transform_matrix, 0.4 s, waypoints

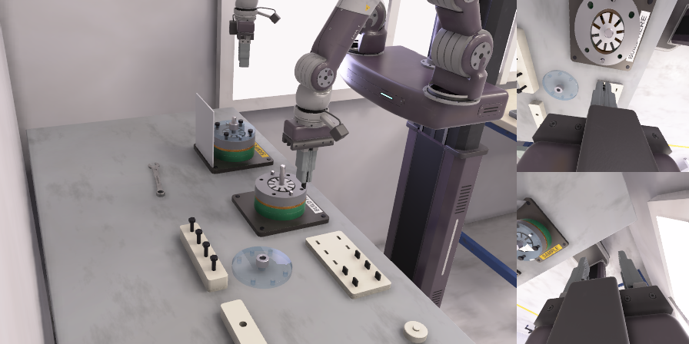R 348 -379 1053, 0 0 -100, -33 -94 0, 56. L 458 225 989, 1 1 -100, -100 2 -1, 3. Base. Camera 978 1084 1527, -38 -79 -47, -91 41 6
right matrix: 0.943 -0.333 -0.001 0.348 -0.333 -0.943 -0.002 -0.379 0.000 0.002 -1.000 1.053; gripper: 0.056
left matrix: -0.017 -1.000 0.009 0.458 -1.000 0.017 0.013 0.225 -0.013 -0.008 -1.000 0.989; gripper: 0.003
base: 0.000 0.000 0.000

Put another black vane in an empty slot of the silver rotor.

right matrix: 0.947 -0.323 0.002 0.348 -0.323 -0.947 -0.002 -0.379 0.003 0.002 -1.000 1.054
left matrix: 0.005 -1.000 0.005 0.458 -1.000 -0.005 0.002 0.127 -0.002 -0.005 -1.000 1.019; gripper: 0.000
